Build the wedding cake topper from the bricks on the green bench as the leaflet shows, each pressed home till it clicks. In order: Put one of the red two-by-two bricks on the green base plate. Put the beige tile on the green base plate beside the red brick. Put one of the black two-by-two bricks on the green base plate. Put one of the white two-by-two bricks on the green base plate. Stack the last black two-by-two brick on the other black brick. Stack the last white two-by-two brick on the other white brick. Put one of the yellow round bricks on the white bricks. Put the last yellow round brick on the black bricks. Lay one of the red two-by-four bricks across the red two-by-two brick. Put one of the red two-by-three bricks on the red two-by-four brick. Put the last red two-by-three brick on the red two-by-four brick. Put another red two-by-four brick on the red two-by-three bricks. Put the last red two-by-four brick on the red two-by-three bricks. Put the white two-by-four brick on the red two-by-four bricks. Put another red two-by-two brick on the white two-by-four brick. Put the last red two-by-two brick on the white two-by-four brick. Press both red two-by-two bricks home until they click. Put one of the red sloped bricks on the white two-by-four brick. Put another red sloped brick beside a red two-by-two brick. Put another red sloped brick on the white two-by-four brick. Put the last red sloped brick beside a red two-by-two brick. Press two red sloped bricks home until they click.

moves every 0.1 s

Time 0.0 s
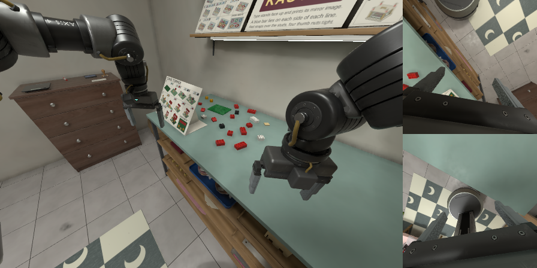C536 R544577296500600500599500486110e601500287 L445569364500600500401500514110e405494308 E508536

R499501498 L499501498
R498499499 L499499499
R498494499e514501497 L498494498e519493506
R498486499e513493497 L497487498e517486506
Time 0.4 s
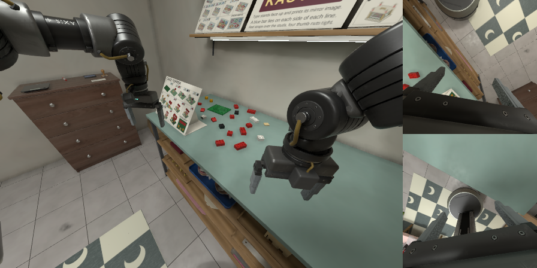C536 R544576296500600500599500486110e602501286 L445569364500600500401500514110e405495308 E508536

R497479499e513486497 L497480498e517479506
R497475498e513483496 L498476498e520476506
R498472498e514481494 L498473498e522474505
R499474499e515483495 L499475498e522475506
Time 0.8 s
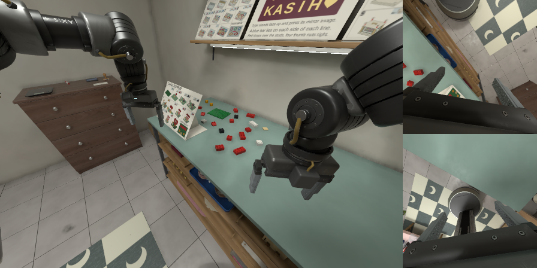C536 R544575295500600500599500486110e601500286 L445568364500600500401500514110e405495308 E508536

R499476499e515484495 L499476499e522476506
R498477499e515484496 L499477499e522476507
R497477499e515485496 L498479499e521477507
R497478498e515485497 L498479498e521477507
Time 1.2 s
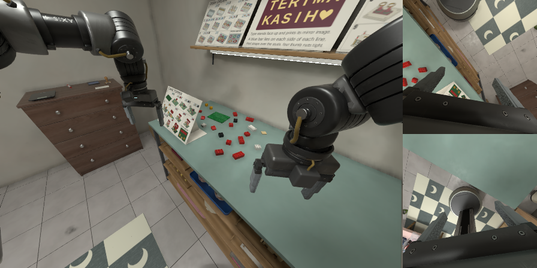C536 R544575295500600500599500486110e601500286 L445568364500600500401500514110e405495308 E508536

R498477498e515485496 L497478498e521477507
R498479499e515486496 L498479498e521477507
R498479499e515486496 L498480498e521478507
R498478499e515486497 L498479498e521477507
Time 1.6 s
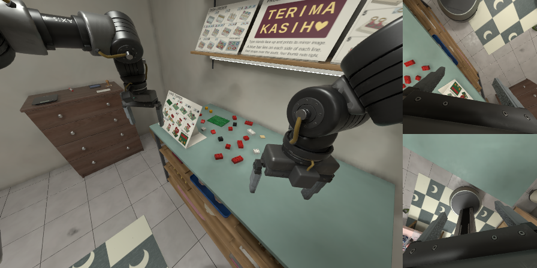C536 R544575295500600500599500486110e601500286 L444568363500600500401500514110e404495308 E508536

R498478499e516485497 L498478499e521477507
R498481498e516487498 L498481498e521478508
R498486498e516491499 L498487498e520482509
R497493499e516498498 L498494498
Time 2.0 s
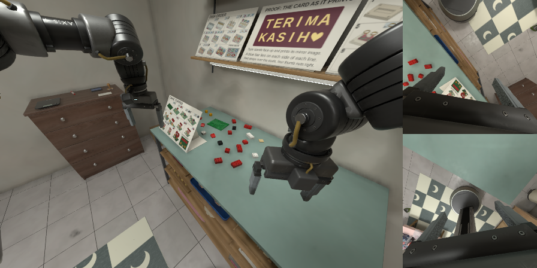C536 R544577295500600500599500486110e601501286 L444570363500600500401500514110e404495308 E508536

Re516505496
hold
R498499499
R498499498 L498500498
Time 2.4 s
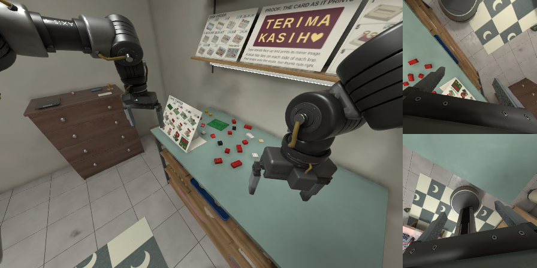C536 R544577295500600500599500486110e600500286 L444569363500600500401500514110e404494308 E508536

hold
hold
B500500497
B500500492
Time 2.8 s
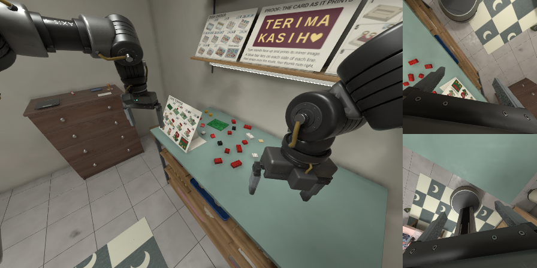C536 R544577295500600500599500486110e601500287 L444569363500600500401500514110e404494308 E508536

B500500486
B499500482
B499500477
L504499497 B499500472
